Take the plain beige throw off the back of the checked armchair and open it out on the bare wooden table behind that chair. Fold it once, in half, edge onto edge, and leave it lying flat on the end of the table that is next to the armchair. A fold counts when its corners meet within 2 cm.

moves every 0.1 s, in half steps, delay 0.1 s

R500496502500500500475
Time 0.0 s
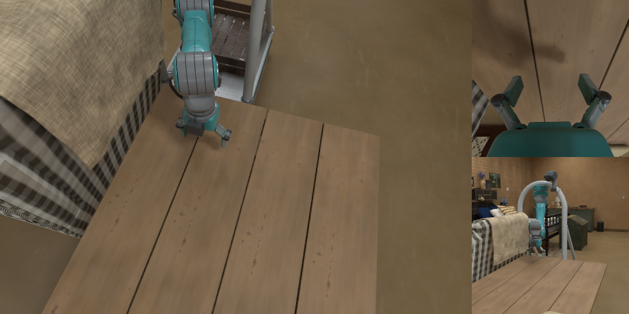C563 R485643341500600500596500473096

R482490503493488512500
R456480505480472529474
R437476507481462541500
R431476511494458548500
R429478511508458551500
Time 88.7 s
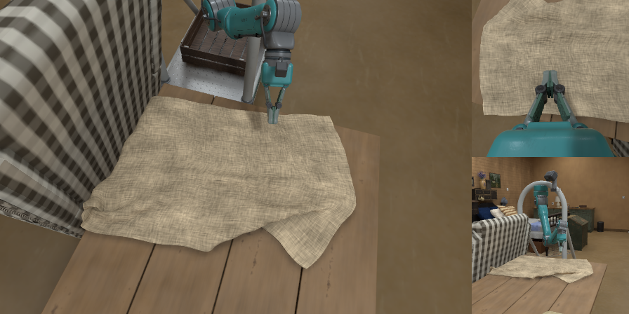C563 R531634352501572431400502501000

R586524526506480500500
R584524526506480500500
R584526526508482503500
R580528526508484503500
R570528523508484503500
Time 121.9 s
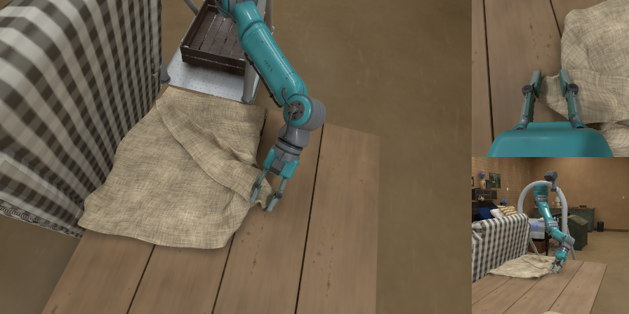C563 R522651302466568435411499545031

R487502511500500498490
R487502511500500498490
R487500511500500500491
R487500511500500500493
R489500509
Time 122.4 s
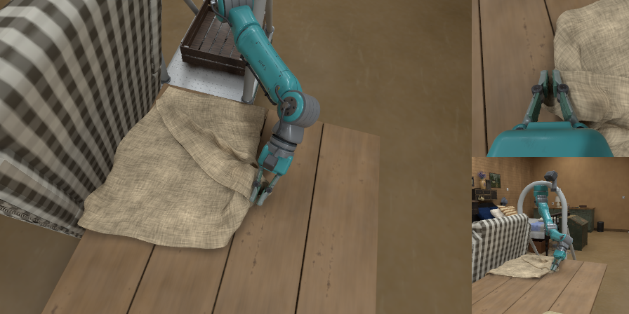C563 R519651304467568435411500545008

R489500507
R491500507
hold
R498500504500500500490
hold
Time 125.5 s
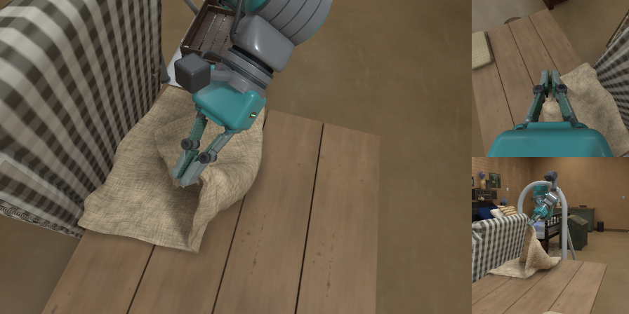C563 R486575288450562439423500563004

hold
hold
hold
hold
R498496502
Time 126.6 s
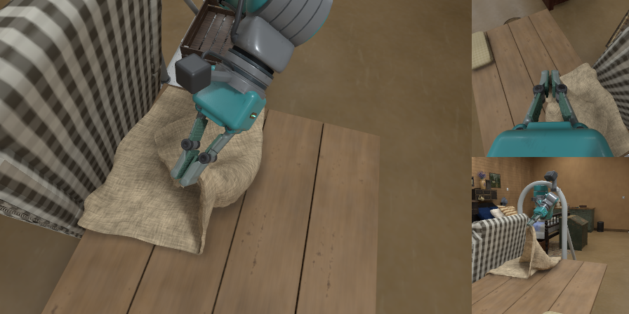C563 R486575288450562439423500563004

hold
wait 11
R471508512500506500500
R442520520500514500500
R430526521500516500500
R436524521500516500500
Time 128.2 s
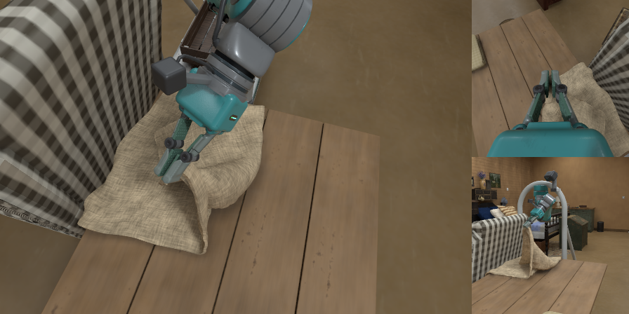C563 R478579290447562442427500568004

R438528523500516502500
R442536526500514502500
R446544530500516500500
R449552532500516500500
R453558533500516500500
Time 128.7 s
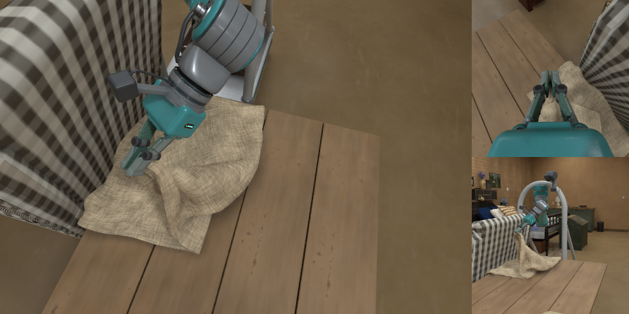C563 R462590297439562450437500578004

R455562535500516500500
R457560535500516500500
R459562533500514500500
R466562532502514500500
R472562528502514500500
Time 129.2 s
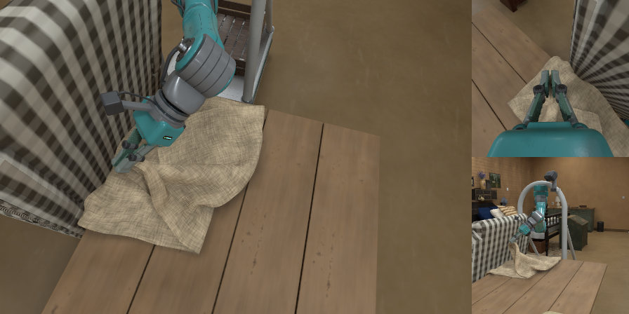C563 R451608305433562459448500585004

R476562526502512498500
R478562524500510496500
R479560518500510496500
R479556512502508498500
R480554505
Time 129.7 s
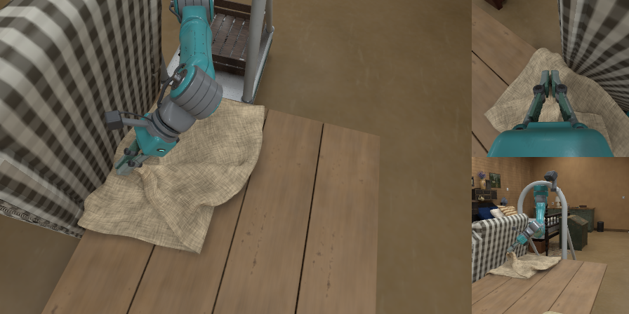C563 R444625311431564467457500590004

R482550499
R481544491
R479540484498500500500
R479534480498498502500
R482528479498496504500
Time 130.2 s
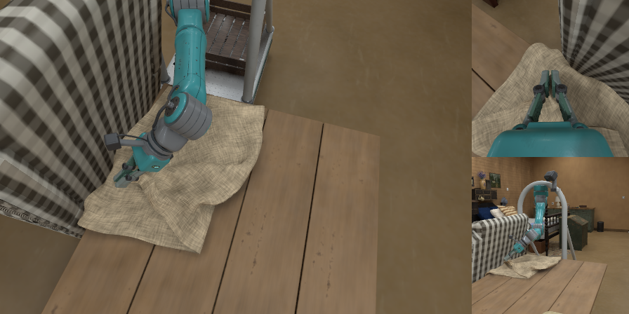C563 R439639308430564467458500591004

R482522477498494504500
R482518477496492506500
R487510485
hold
hold
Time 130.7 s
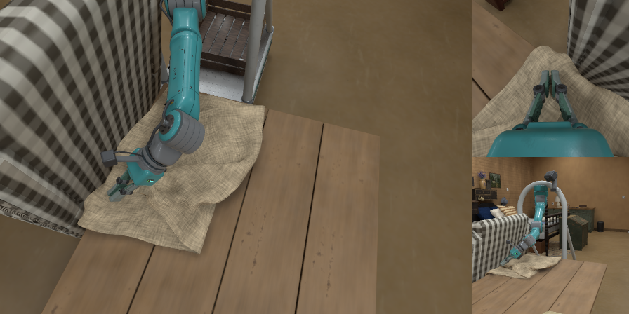C563 R435644302429560463454500589004

hold
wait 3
R498506506500500500510
R497512508500500500517
R497508508
R497500508500500500532
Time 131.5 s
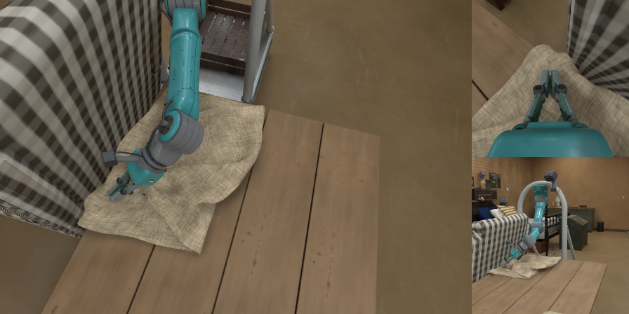C563 R434646303429560463453500589004

hold
R498496506500500500539
R500488506
R503480508500500500520
R507464509
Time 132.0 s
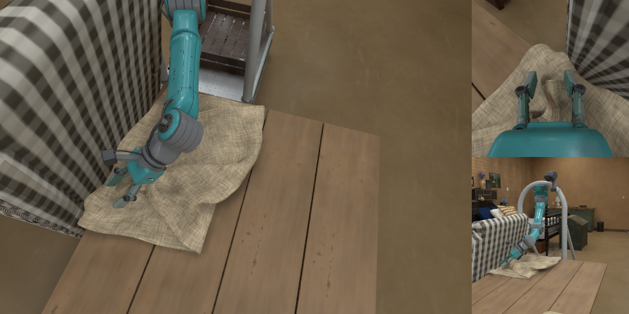C563 R434646304429560463453500589050

R513452511500500500526
R529450516500494496500
R546454523503488490518
R562456531507482486500
R572458535511476487500
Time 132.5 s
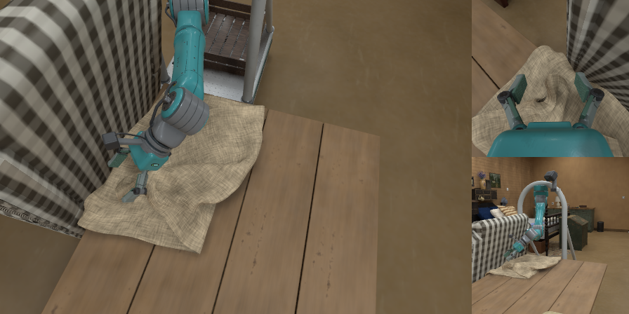C563 R441635308434563460449501586090

R576460536511470485500
R576460536513468485500
R577460538515464487500
R577460538515460487500
R578460536515458489500
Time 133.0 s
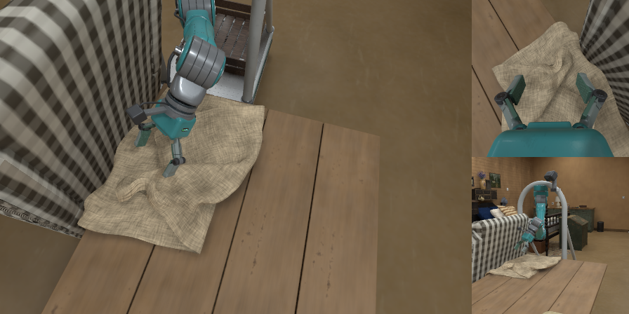C563 R461624317455576452427500568090

R572462533515460491500
R545476521510474495500
R515490509
hold
hold
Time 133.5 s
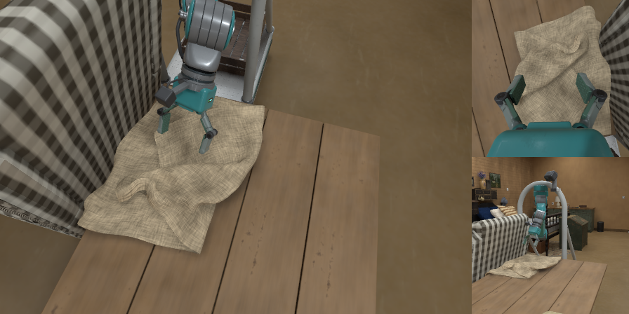C563 R476617324474583450411500546090

R532516504496488500460
R564534509492476499460
R575544514490474501460
R571546513492474501500
R569550513496476502460
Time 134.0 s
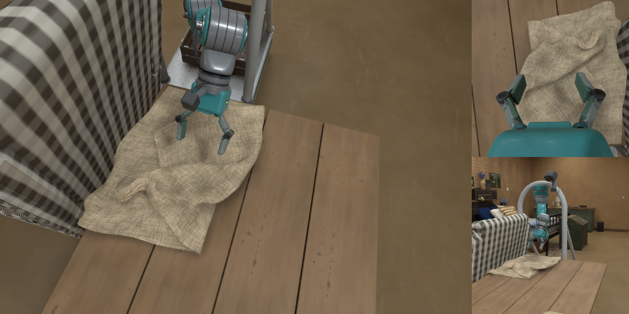C563 R487624325481580443406501534082

R565552511496478502460
R563556513498478500460
R553556512500480500460
R537548509500486500460
R520538505500492500460
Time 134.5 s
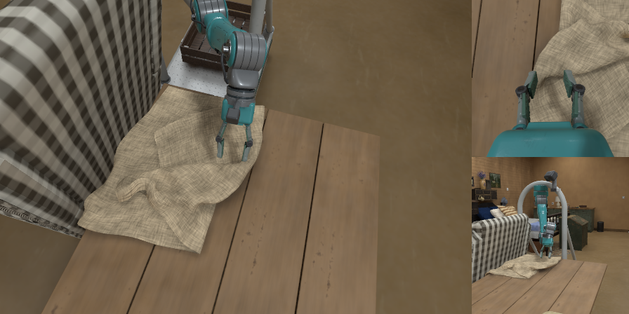C563 R504639328492579439401500513044

R506532502500498500473
R502530502500500500500
R500528502
R498526502
R498514502
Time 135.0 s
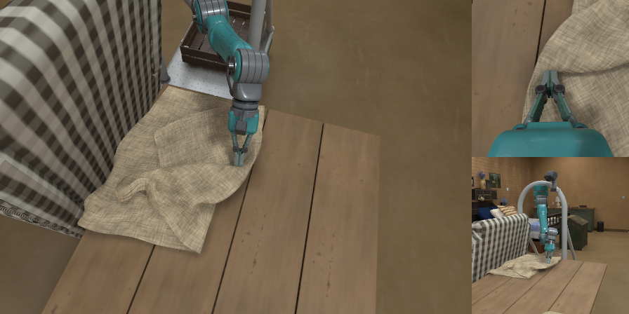C563 R507649328494579439400500510000

hold
R500500502
hold
R502500500
R515500489500498500500
R528498474500496500500
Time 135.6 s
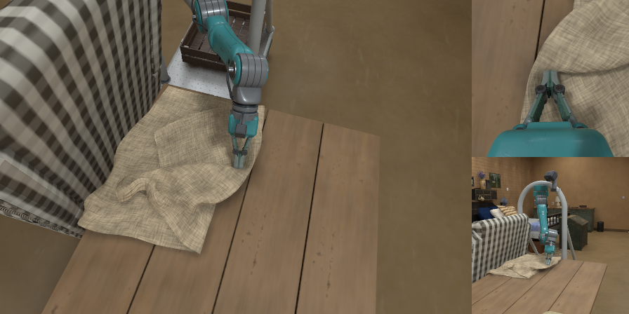C563 R508651328494579439400500510000

R536500469500496500500
R538500469500496500500
R538498469500496500500
R536498469500496498500
R537498467500496498500
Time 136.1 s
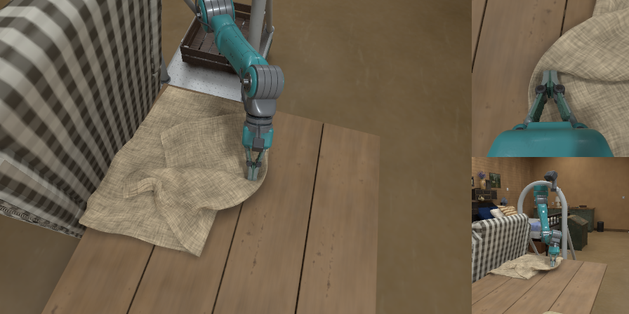C563 R517651319496579439400499506000

R539498467500496500500
R538498469498496500500
R536498469498496498500
R534498468500496498500
R534498472500496500500
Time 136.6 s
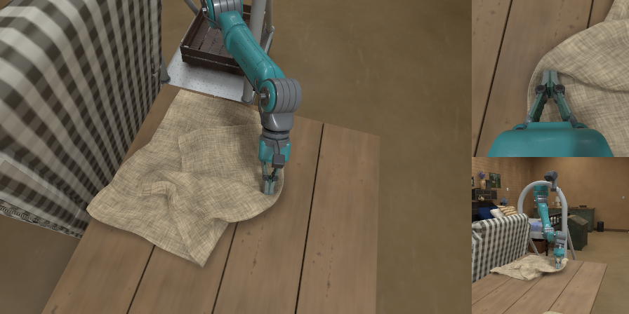C563 R527651309498579438400500503000

R521498484
hold
R500498502
hold
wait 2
R517498491498498498500
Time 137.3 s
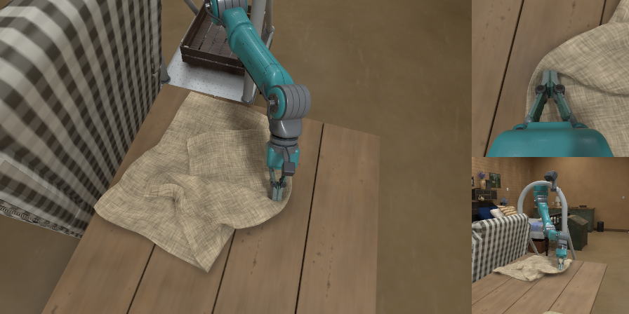C563 R531651306499579438400500502000

R535498483496494498500
R544498479496494498500
R542498479496494498500
R542498479496494496500
R538498481496494496500
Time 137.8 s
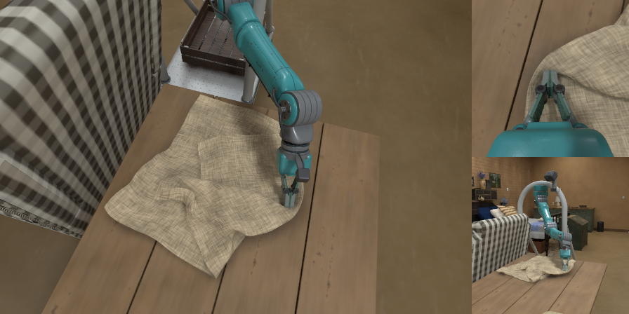C563 R539651301502577436400501498000

R523498490496496498500
R508498499
hold
hold
hold
